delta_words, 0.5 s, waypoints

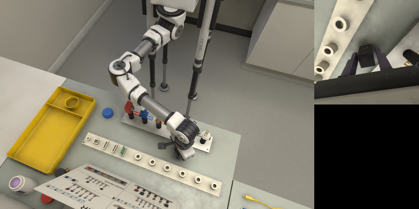R 83 871 270, -4 100 -2, -45 0 89, 45. Base. Camera 903, -1 86 50, 100 1 0

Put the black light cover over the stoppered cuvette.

R right 0 close 15 B500500500
